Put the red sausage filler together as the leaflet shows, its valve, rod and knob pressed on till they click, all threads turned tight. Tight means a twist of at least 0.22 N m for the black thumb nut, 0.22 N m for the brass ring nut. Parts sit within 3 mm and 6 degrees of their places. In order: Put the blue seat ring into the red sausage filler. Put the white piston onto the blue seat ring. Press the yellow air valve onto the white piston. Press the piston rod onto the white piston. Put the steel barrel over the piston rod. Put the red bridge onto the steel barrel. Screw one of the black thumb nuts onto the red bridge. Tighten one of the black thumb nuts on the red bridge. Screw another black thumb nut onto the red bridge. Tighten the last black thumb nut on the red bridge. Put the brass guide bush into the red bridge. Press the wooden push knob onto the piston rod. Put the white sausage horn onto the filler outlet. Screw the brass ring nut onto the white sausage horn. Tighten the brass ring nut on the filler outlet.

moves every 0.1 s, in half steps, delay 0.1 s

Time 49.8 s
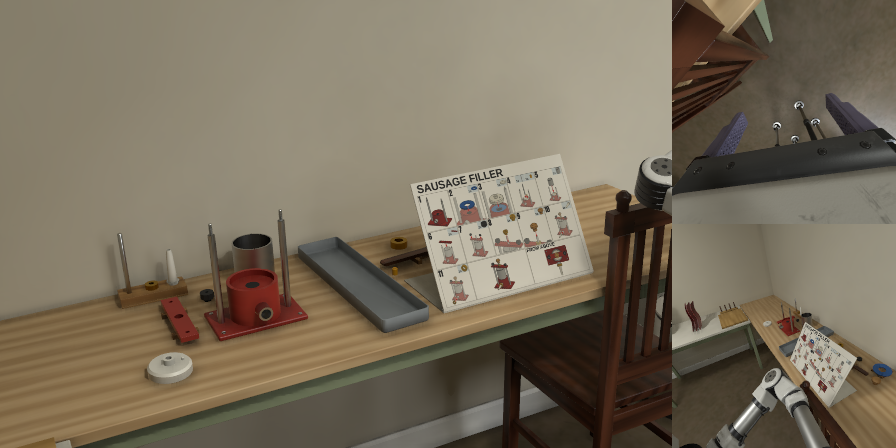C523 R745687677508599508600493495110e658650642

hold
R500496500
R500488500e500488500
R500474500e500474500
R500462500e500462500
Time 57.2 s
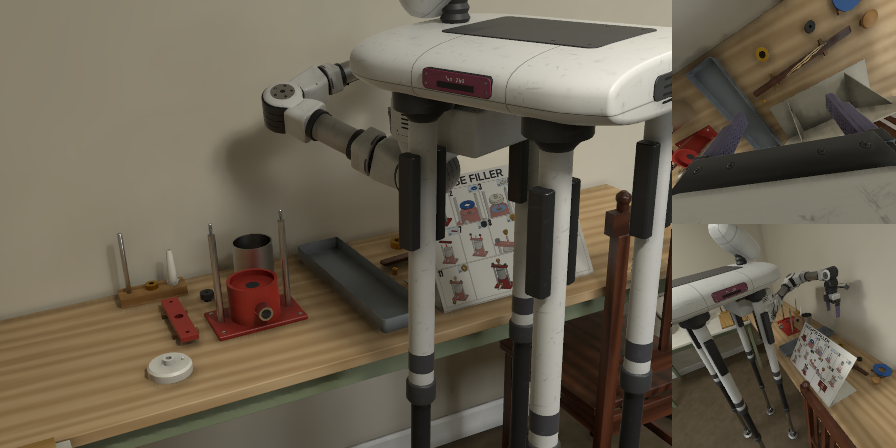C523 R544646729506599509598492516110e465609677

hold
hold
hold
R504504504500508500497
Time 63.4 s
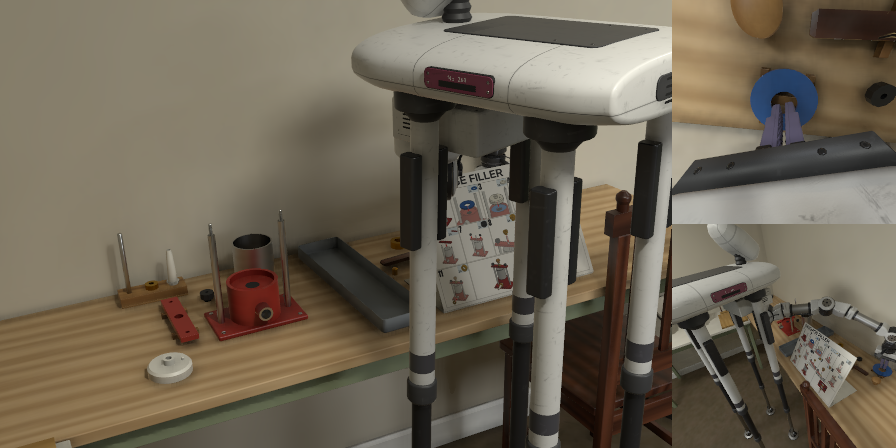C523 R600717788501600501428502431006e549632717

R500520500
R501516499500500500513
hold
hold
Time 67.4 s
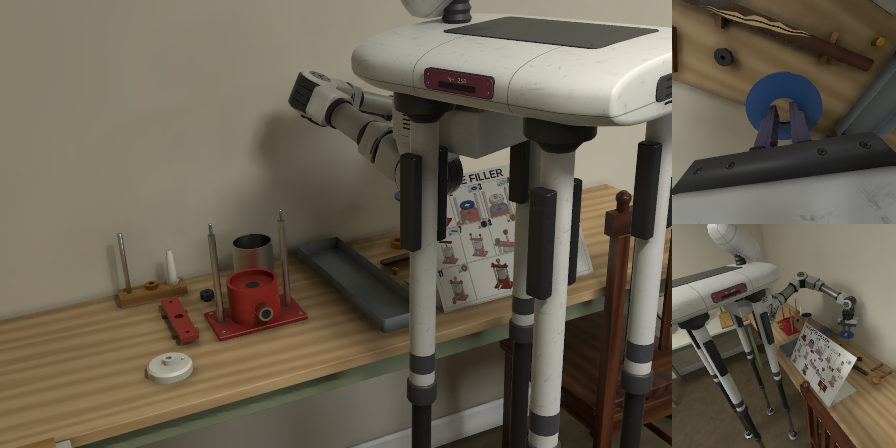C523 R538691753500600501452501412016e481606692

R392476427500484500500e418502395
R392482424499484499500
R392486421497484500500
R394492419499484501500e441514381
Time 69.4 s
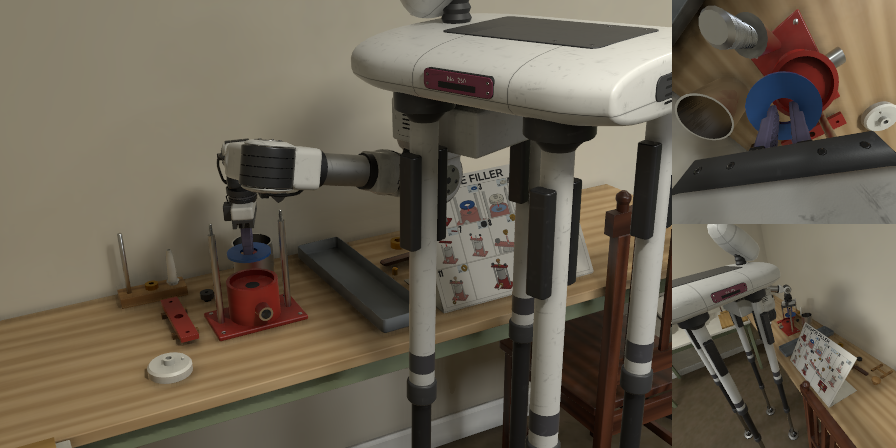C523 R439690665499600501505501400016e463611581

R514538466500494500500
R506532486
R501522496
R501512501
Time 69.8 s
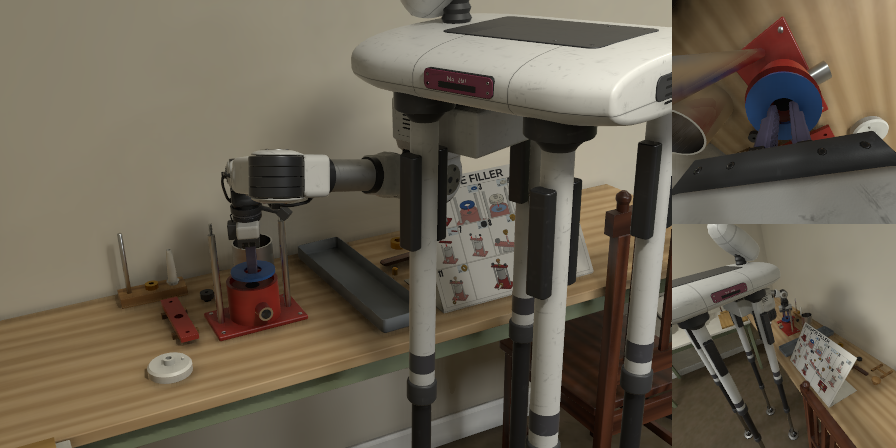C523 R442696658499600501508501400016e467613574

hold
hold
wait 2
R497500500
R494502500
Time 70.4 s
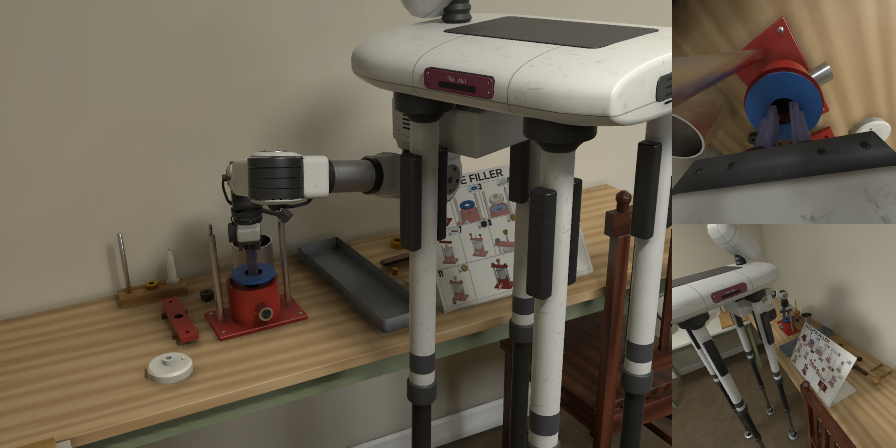C523 R442698658499600501508501400016e467614575

R493504501
R493506501
R496508501
R499510501
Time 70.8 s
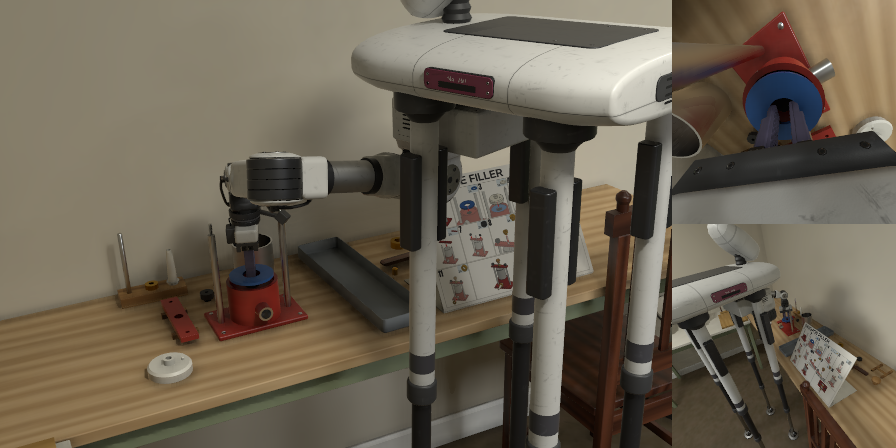C523 R440699658499600501509501400016e467615575

R500510500
R500510500
R501512499
R500512500
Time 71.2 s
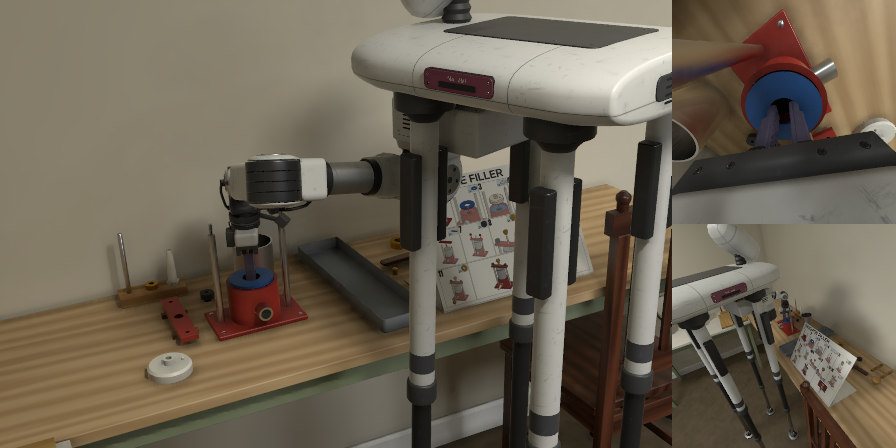C523 R440701658499600501508501400016e466616575

R500500500
hold
hold
hold
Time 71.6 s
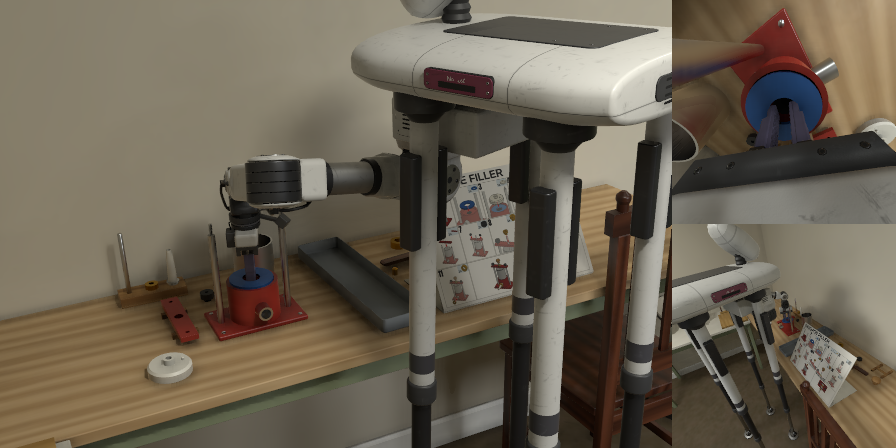C523 R440701659499600501508501400016e466616575

hold
hold
R501494499
R501490499
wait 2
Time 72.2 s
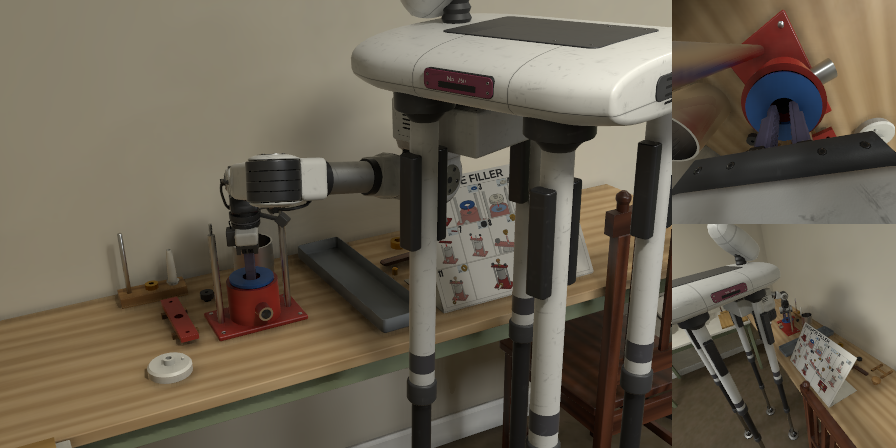C523 R440700658499600501508501400016e466615575

hold
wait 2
R500500500500500497500
R500502500499500496500
R500506500499500496500
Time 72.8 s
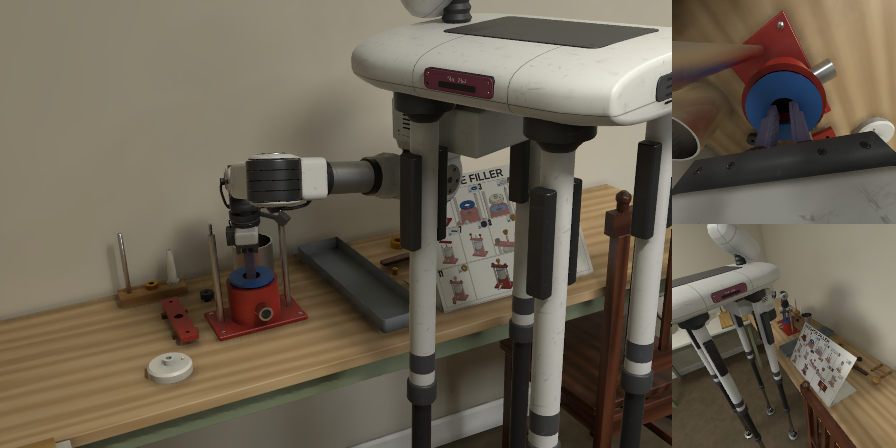C523 R440700658500600501508501400016e466615575

R500510500500500497500
R500510500
R500510500
R500510500
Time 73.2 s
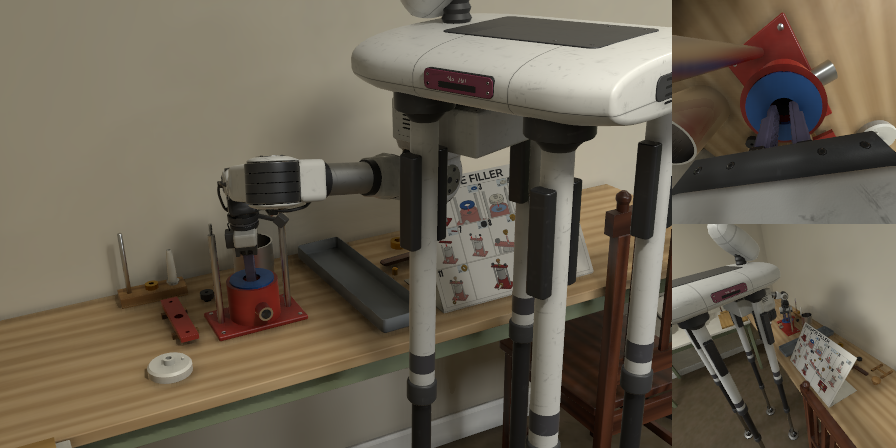C523 R440702658502600500508500400016e465617576

R500510500
R500510500
R500510500
hold
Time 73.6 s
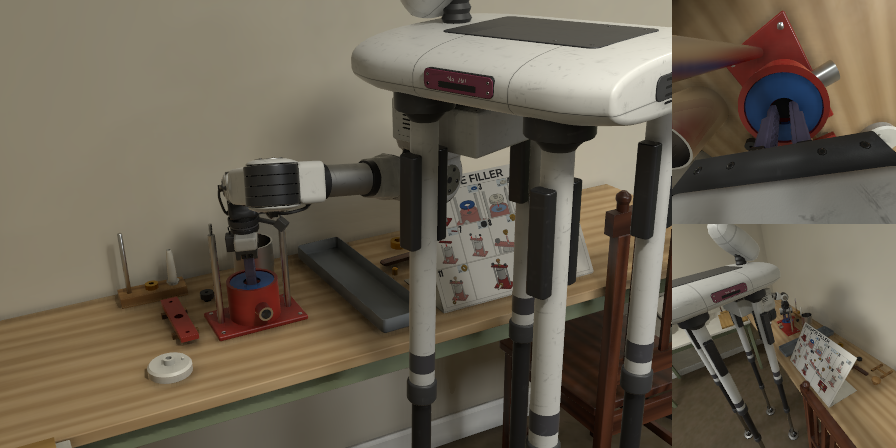C523 R440704658502600500508500400016e465618576

R500504500
hold
R500500500
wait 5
R500500500500500500494
hold
hold
hold
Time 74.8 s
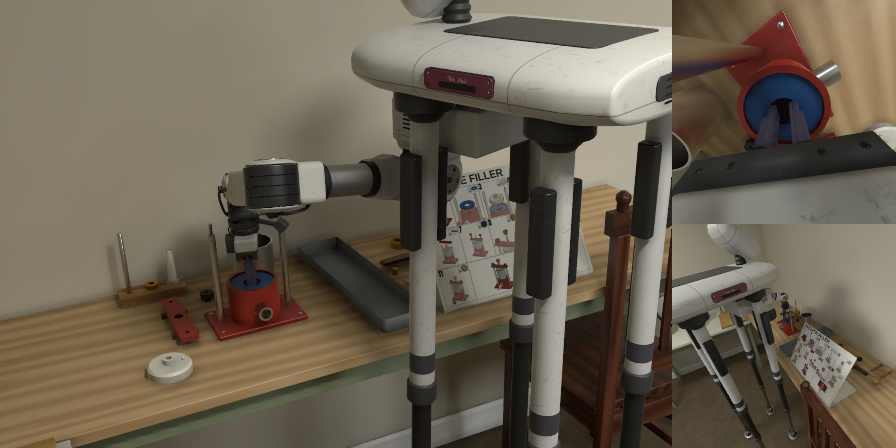C523 R440704658502600500508500400016e465618576

hold
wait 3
R500488500500500500503
R499474499
R499456496500496500500
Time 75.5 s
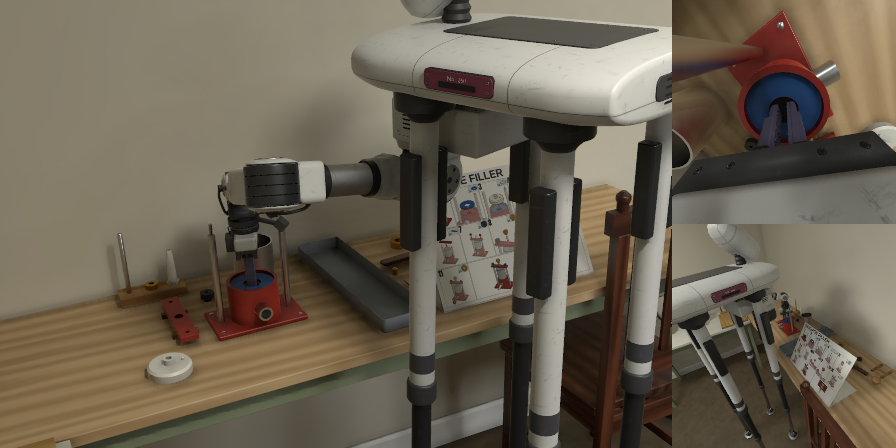C523 R440704658502600500508500400010e465618576

R500446492500490500500
R504442476500468503500
R507444459500446503506
R508448449500432503500
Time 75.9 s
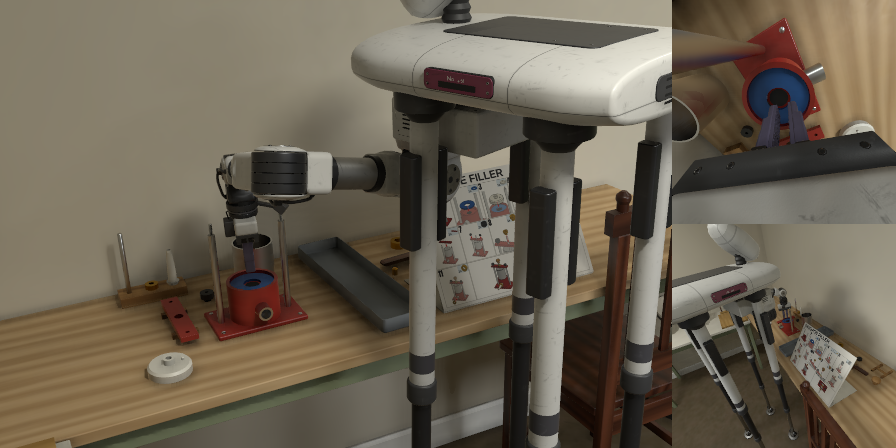C523 R441692655500600500524500403019e469611573

R507454448500430503503e552474456
R504464453501428504500e547490459
R499474456501428504504e538514459
R491482458501426504500e533514465
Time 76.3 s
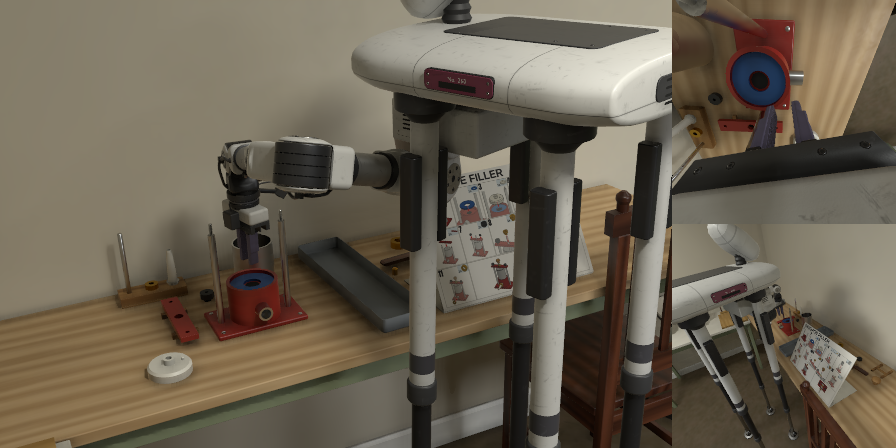C523 R442683645497600501568503426026e479606564

R484490456503426503503
R477496455504428504500
R473502453504428504504
R466510452504428504500
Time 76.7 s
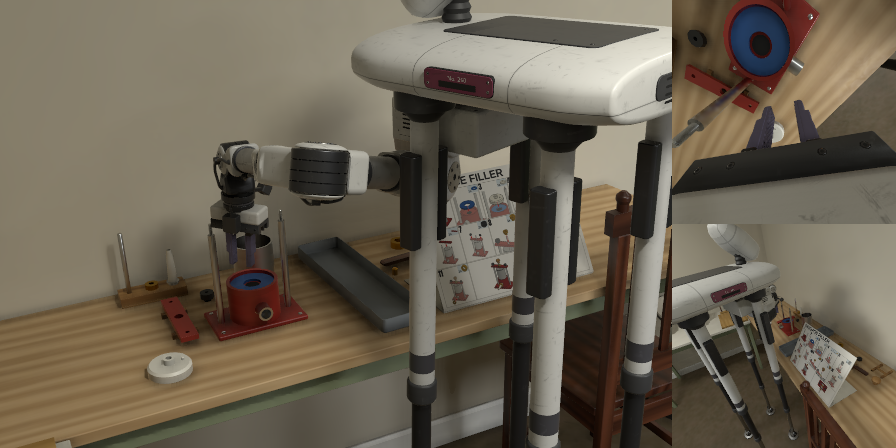C523 R438681636494600502595507470033e486606558

R458518449506428503503
R449526449507428504500
R445530448507428504504
R443534449507428504500
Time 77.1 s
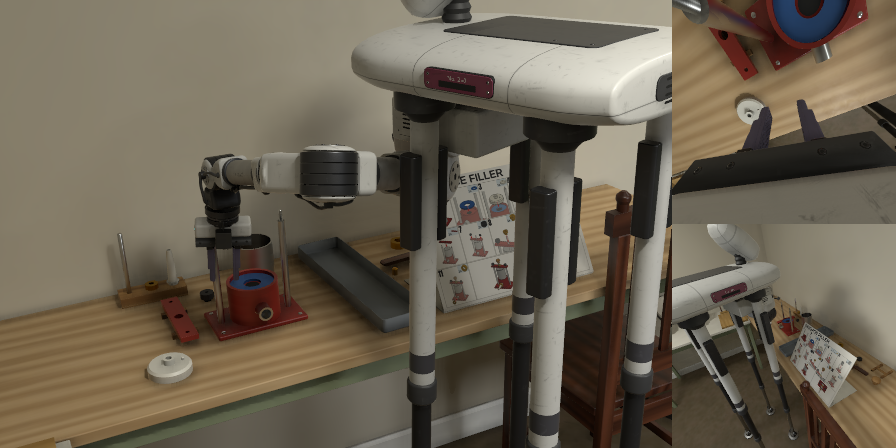C523 R431684626491600502598509515036e490607555

R443536452507428504503
R446536455508428503500
R448534456508428503503
R448534456510428504500
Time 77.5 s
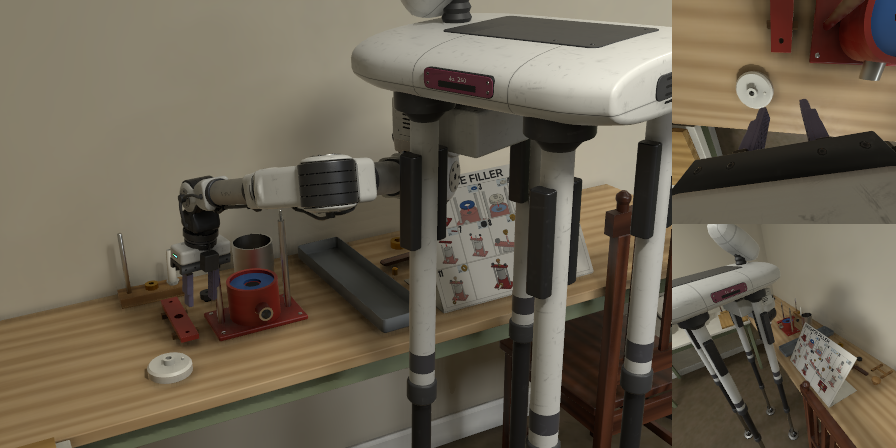C523 R418692615487599503574508567046e490611554

R448534459510428504503
R452534463510434504500
R458536469508442503500
R467540476506460503500
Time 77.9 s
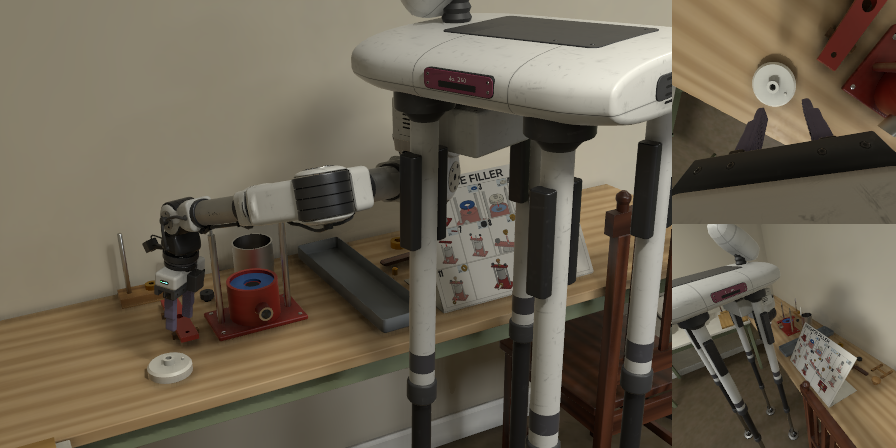C523 R407699607483599503533503594049e488615554

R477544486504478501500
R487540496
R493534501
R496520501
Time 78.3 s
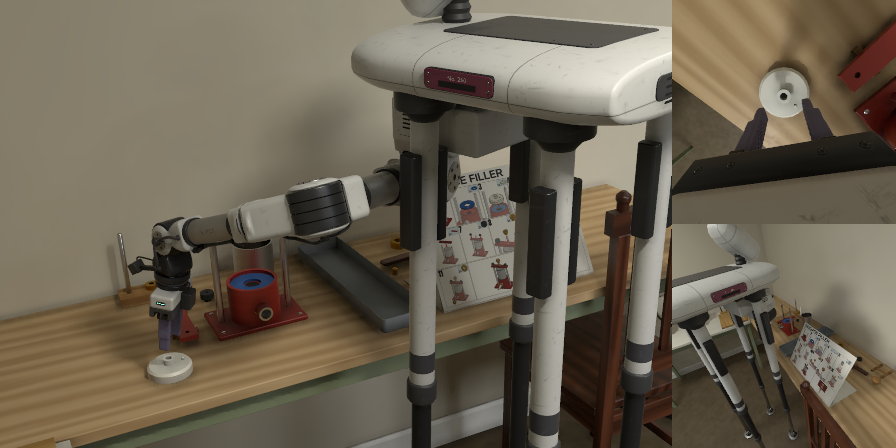C523 R403708605483598503519500598049e485621555

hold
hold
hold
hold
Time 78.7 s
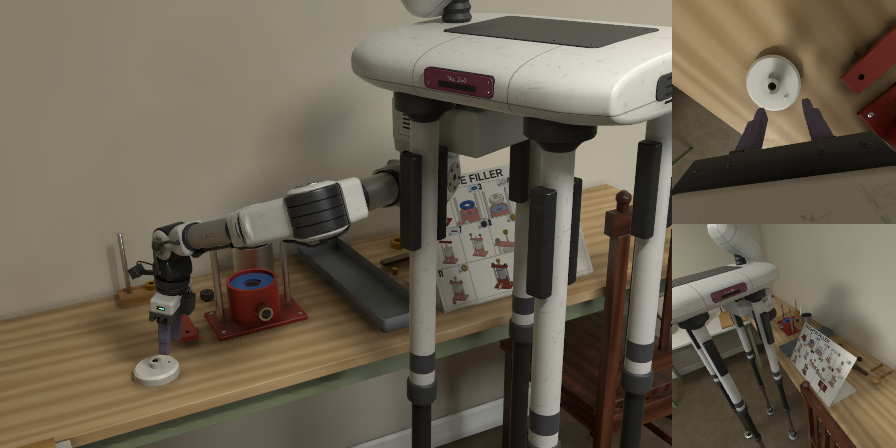C523 R403709605482598503519500598049e484623555

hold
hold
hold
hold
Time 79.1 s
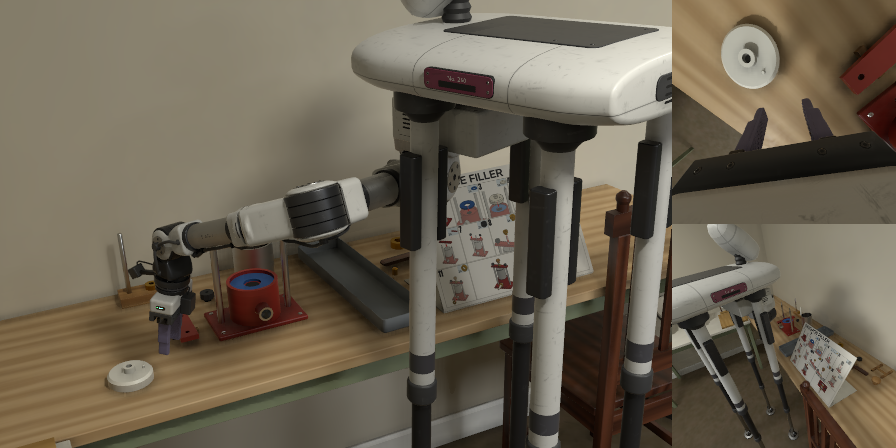C523 R403709605482598503519500598049e484622555

R492500497500496500500
R483500494500492500500
R467500490500486500500
R455500486500482500500
R448500484500480500500
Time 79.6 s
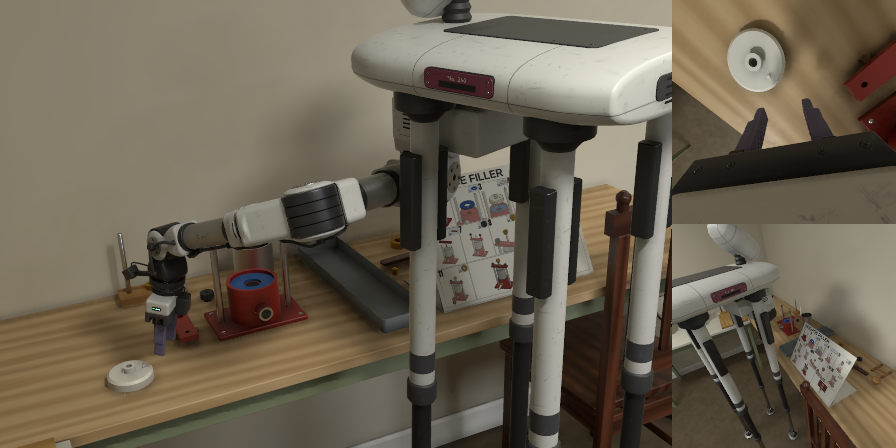C523 R399709604482598502514500599049e482623557

R448498484499482501500
R460498486499486501500
R475500492501490501500
R487500496
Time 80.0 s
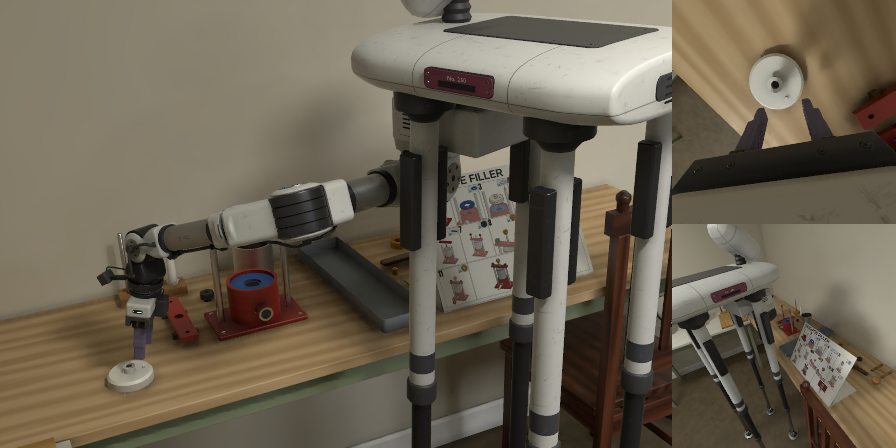C523 R389709600482598500501500600049e477625561

hold
hold
hold
hold
R493506499497506500500
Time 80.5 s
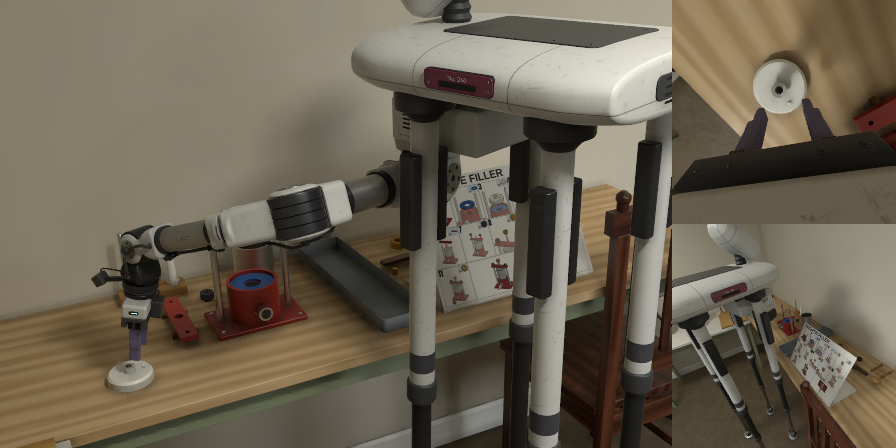C523 R388709600481598500499499600049e476626561

R487514496497514500500
R482524496500524500500
R477528494500528500500
R480526497500522500500
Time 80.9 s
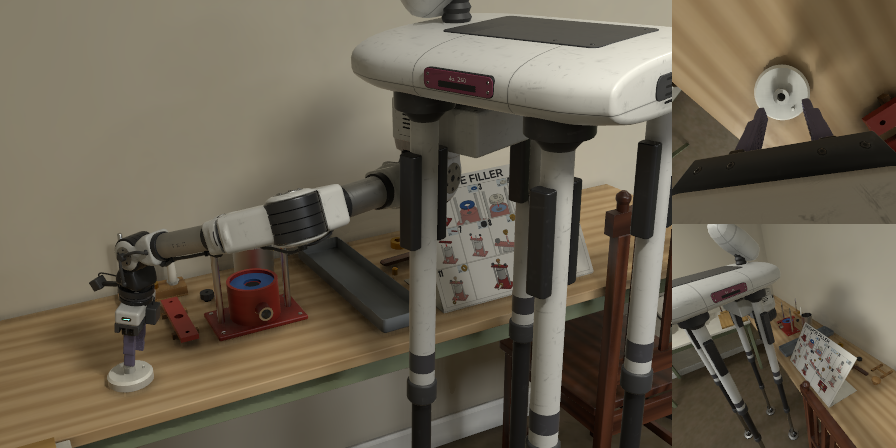C523 R385712599482598502511500599049e475628562

R487524499500512500500
R493524499
R494522500
R496514501
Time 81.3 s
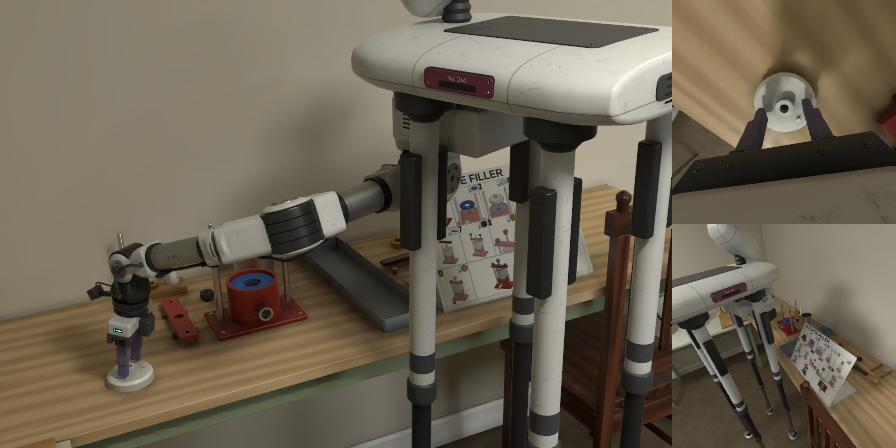C523 R382718599482598503519500598049e473633564

hold
hold
R501500499500500500463
hold
hold
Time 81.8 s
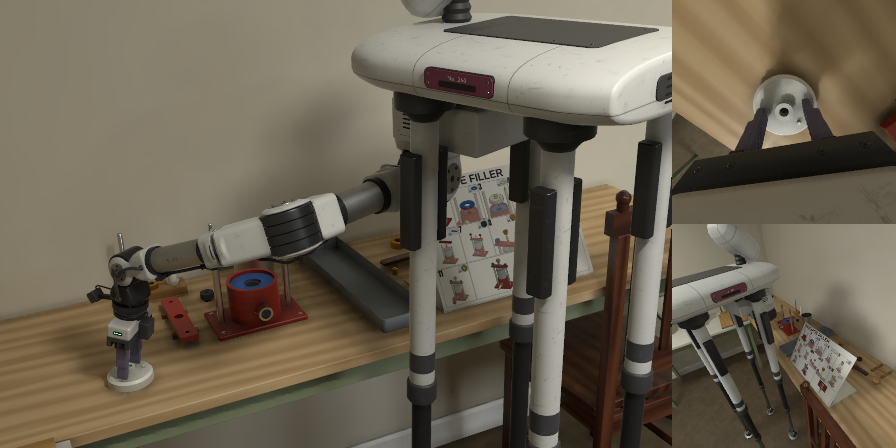C523 R382719599482598503519500598049e473634565

hold
hold
hold
R500498500
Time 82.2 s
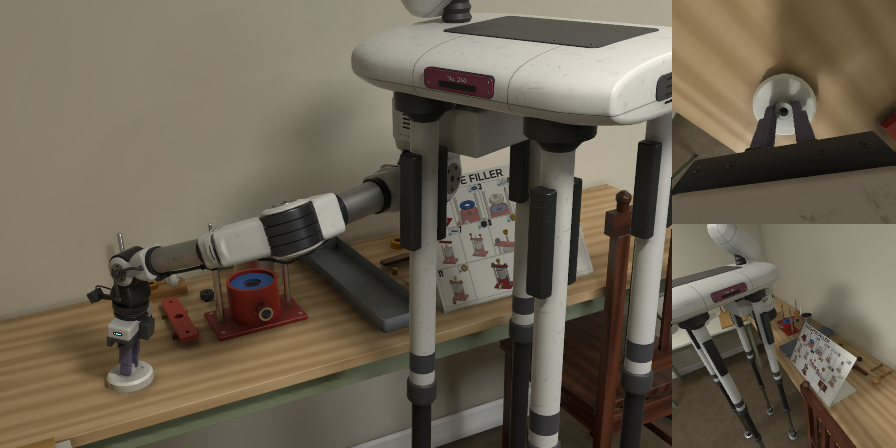C523 R382719599482598503519501598023e473634565

R500490500
R499480501
R499466501
R500458500
R500458500
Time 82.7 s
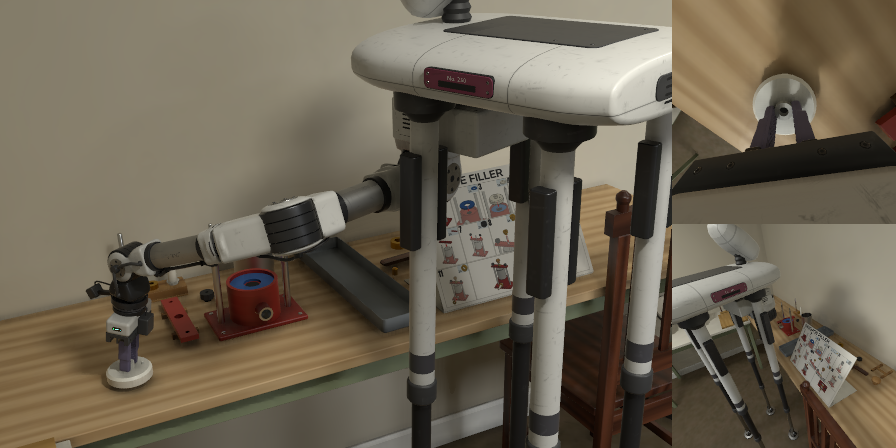C523 R382716599482598503519500598023e473632564

R500468500
R500482500
hold
hold
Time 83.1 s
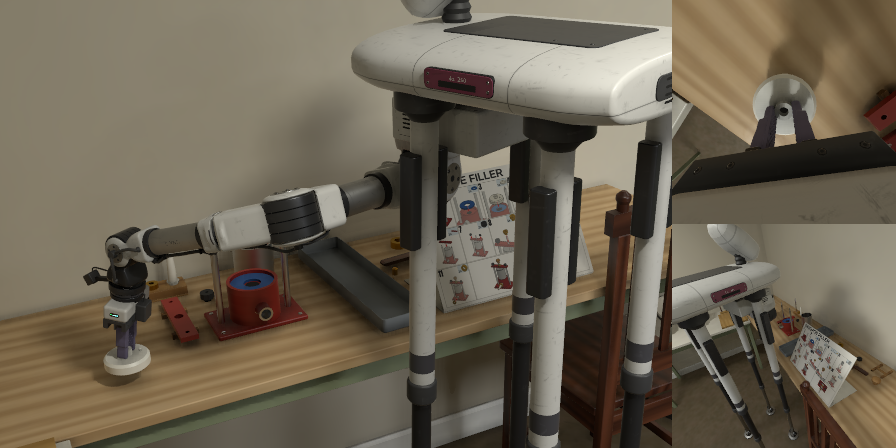C523 R382709599482598503519501598023e474628564

hold
R510494507
R523488514
R544480527
R564474538
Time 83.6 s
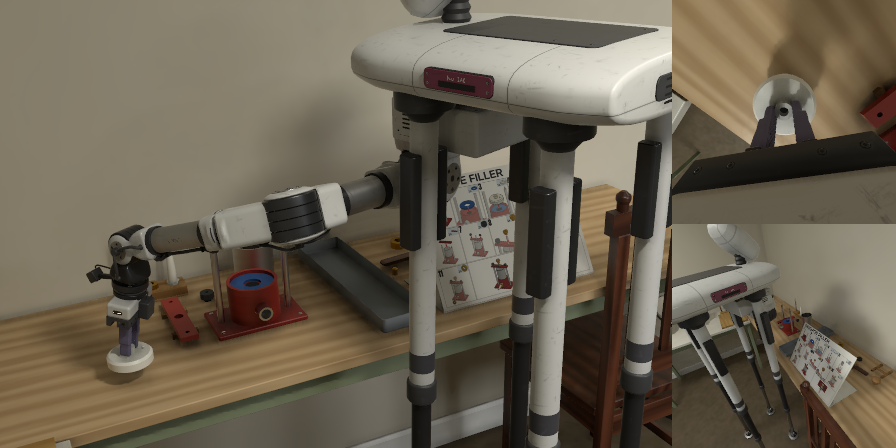C523 R384708600482598503519501598023e475627563

R583466552500500500500e537460475
R595460561e537458477
R602458565
R603458566
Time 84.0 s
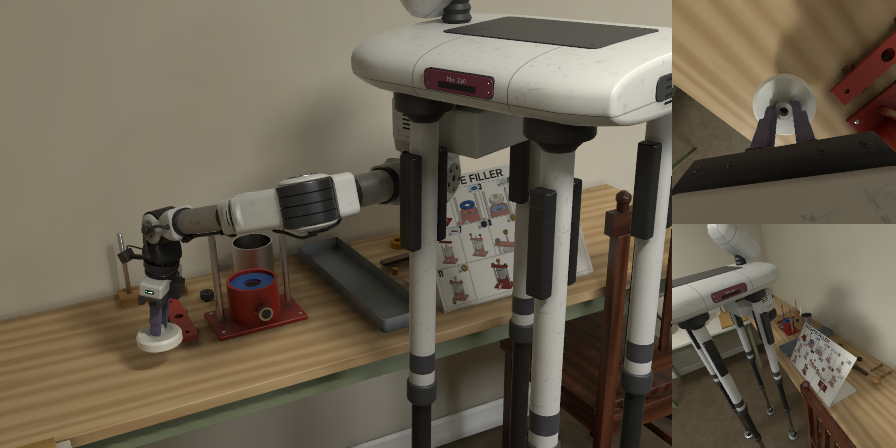C523 R397703608481598503519501598023e482619558

R603460569
R602460571501498499500
R598462578
R591466585e492496508
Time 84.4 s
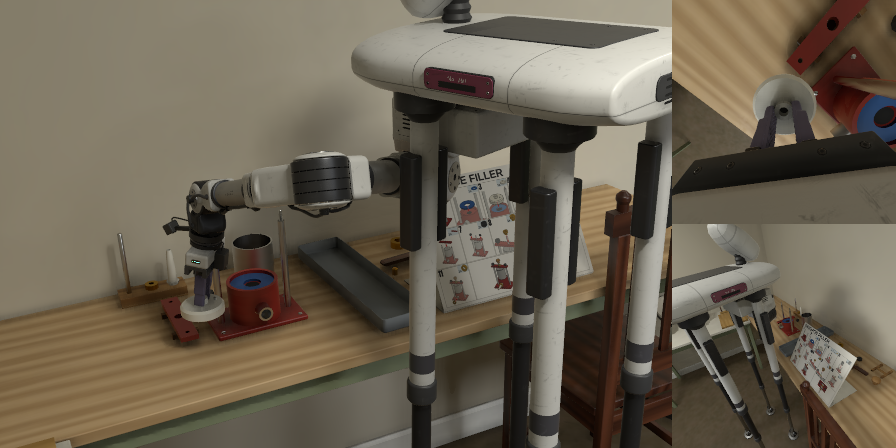C523 R418694622481598503519501598023e488609556

R576474599e466514520
R559480607
R538490606
R523500593500498500500
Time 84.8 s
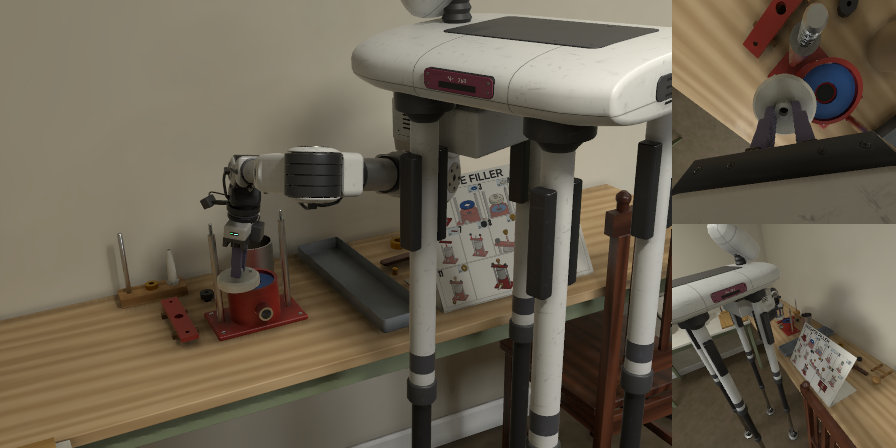C523 R437688643482598503518500598023e482608561

R511514565
R504524538500500500500
R501524516
R501520504
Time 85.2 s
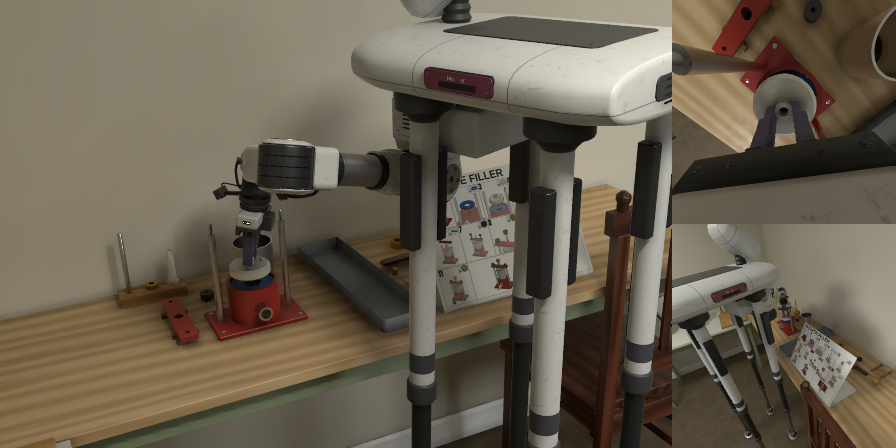C523 R440690658482598503517501598023e471608572

hold
hold
hold
hold
hold
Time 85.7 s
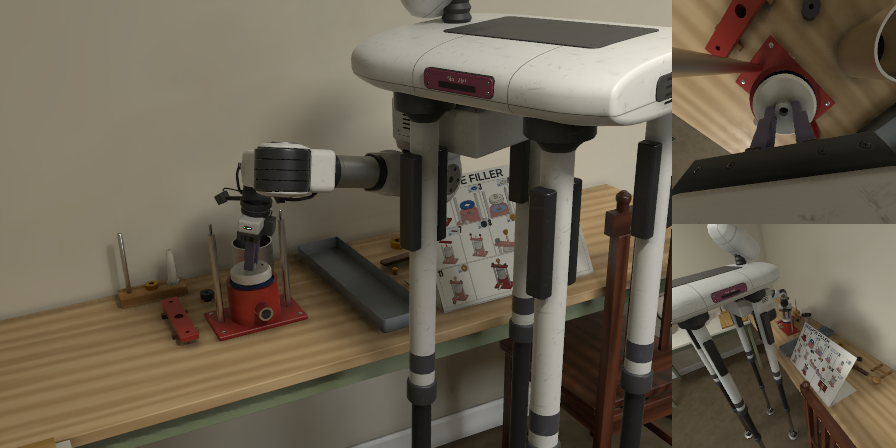C523 R440693659482598503518500598023e470610572

R500502500
R500506500
R500508500500502500500
R500508500
R500508500
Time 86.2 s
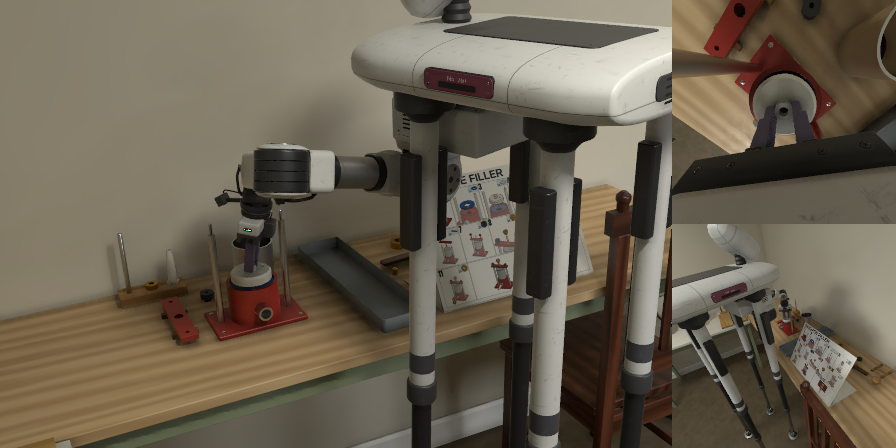C523 R440694658482598503518501598023e470610572

R500508500
R500508500
R500508500
R500506500
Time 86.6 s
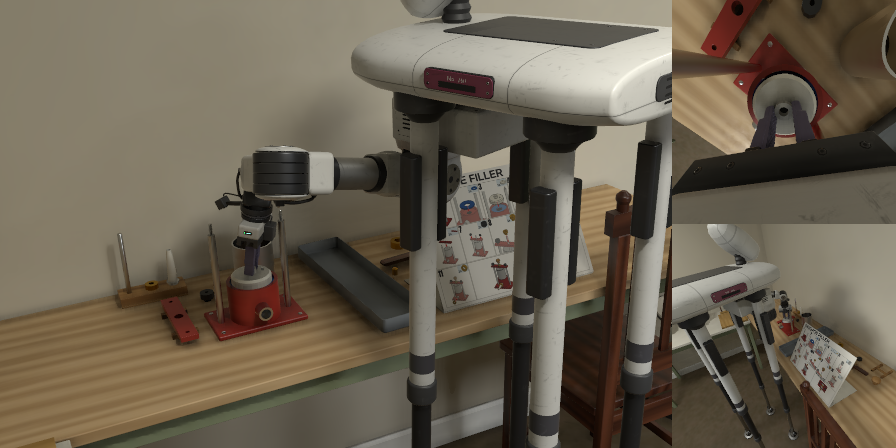C523 R440696658482598503518501598023e470611572

hold
hold
R500502500500500500510
hold
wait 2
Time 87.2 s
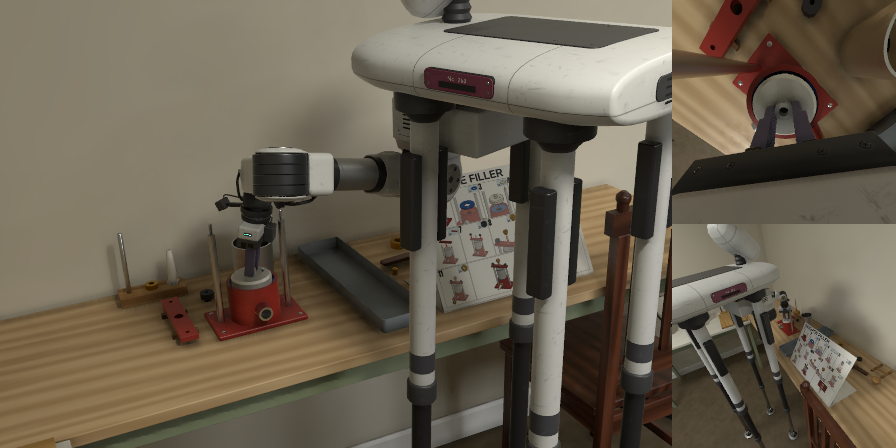C523 R440697658482598503518500598023e469612572

hold
hold
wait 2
R500486500
R499470501
